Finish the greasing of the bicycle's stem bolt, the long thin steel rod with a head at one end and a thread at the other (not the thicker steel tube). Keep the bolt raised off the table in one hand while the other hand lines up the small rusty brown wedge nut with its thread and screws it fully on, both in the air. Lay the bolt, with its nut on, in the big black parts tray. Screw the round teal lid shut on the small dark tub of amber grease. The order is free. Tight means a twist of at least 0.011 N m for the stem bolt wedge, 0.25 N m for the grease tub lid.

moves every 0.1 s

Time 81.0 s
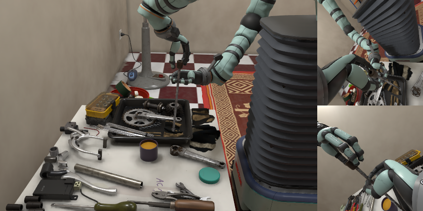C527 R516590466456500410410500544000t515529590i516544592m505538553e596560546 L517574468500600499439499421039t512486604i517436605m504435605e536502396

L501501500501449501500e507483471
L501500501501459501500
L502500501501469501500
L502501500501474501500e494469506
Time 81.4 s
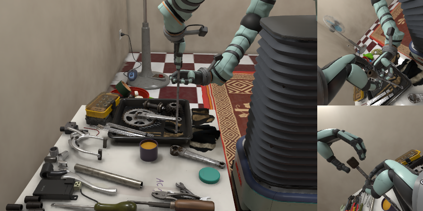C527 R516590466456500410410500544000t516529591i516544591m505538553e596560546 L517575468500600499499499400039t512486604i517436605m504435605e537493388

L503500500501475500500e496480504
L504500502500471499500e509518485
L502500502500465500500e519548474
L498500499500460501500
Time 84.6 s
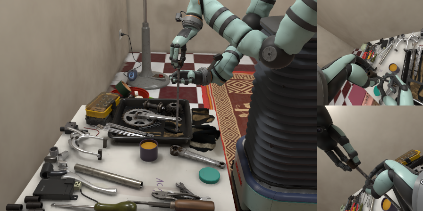C527 R516590467456500410410500544000t515529591i516544591m505538553e596560546 L517575468500600500558500582018t513476605i517446605m504446605e580556437

L500500500500530500500t500500499i500499500m500504500e480500455
L499500501500542500500m500505500
L500501501501551500500t501493498i500504499m500501499
L502501500501554499500t501485497i500508498m500502499
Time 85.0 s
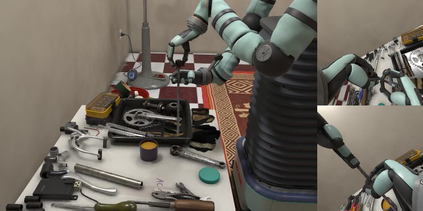C527 R516590467456500410410500544000t516529591i516544591m505538553e596560546 L517575469499600499594502535017t513477604i517446605m504449605e567551410

L502501499500554498500t501480495i500511497m500503498
L502500499500554498500t501483495
L502500500501554498500i499511497m500505498
L501500500502554499500m500506497
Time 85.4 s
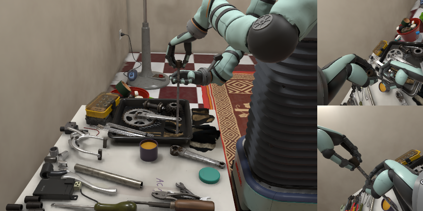C527 R516590466456500410410500544000t515529591i516544591m505538553e596560546 L518575469500600498590499456013t512473604i518447605m503448605e556532387

L502500500501554499500
L502500499501554499500
Rt501510495i502492495 L501500499501554498500
L499500499501553499500
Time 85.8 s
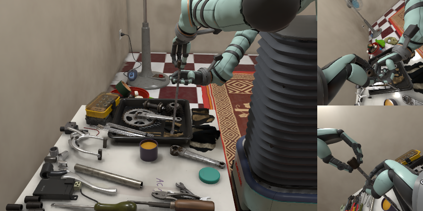C527 R516590466456500410410500544000t515529591i516544591m505538553e596560546 L519575469500600498528498404013t512473604i517447606m503448605e548515380

L498499499501552499500
L500499500501553499500
L501499501502554499500
L501499501501554499500
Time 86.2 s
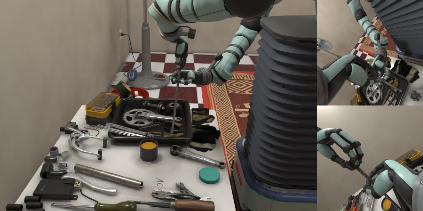C527 R516590466456500410410500544000t514530590i516544591m505538553e596560546 L518575468500600499451499413013t512473604i517447606m503448605e542513390

L501499501500554499500
L501500500500554499500
L501500500500554500500
L501499500500554500500t502485495i500512495m501505498
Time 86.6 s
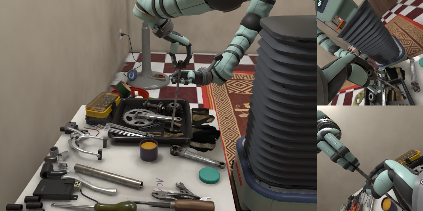C527 R516590467456500410410500544000t514530590i516544591m505538553e596560546 L518575468500600500403500476013t512473604i517447606m503448605e535513409

L500499500499554500500
L500500500499554500500
L500500501500554500500e497490529
L500500500500554500500
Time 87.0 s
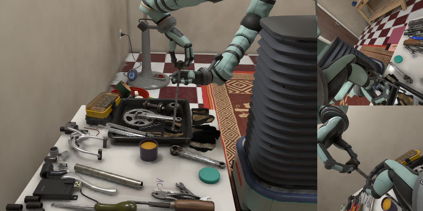C527 R516590466456500410410500544000t515530590i516544591m505538553e596560546 L518575468500600501416500554013t512473604i518447605m504448605e533510423

L500499500499554500500
L500499501499554501500e499495507
L500500501500553501500e498491501
L500500500500547500500
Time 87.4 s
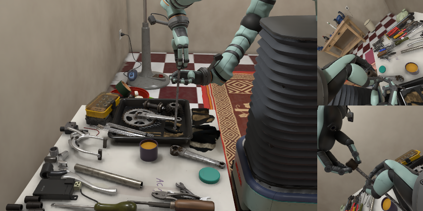C527 R516590467456500410410500544000t515530590i516544591m505538553e596560546 L517575468500600500482500598013t512473604i518447605m504448605e533508426

L500499500499538500500e500502491
L501500500499522500500
hold
hold
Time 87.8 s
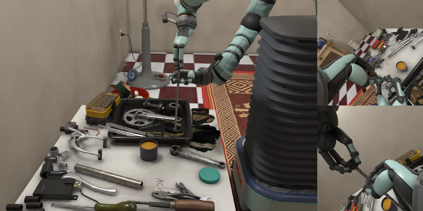C527 R516590466456500410410500544000t515530590i516544591m505538553e596560546 L517575468500600499518501598013t512473604i518447605m504448605e533509424

hold
Lt502488497i499508498m500504499
Lt501496499i500503499m500501499
Lt500501500i500499500m500499500
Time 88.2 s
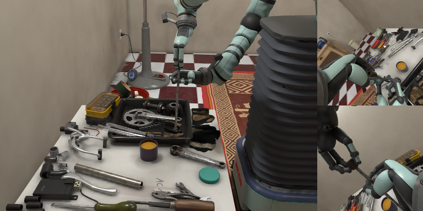C527 R516590466456500410410500544000t515530590i516544591m505538553e596560546 L517575468500600499518501598015t512474605i518447605m504448605e533509424

Lt500501500i500499500m500499500
Lt500502500i500498500m500498500
Lt500502500i500498500m500497500
Lt500506500i500495500m500494500
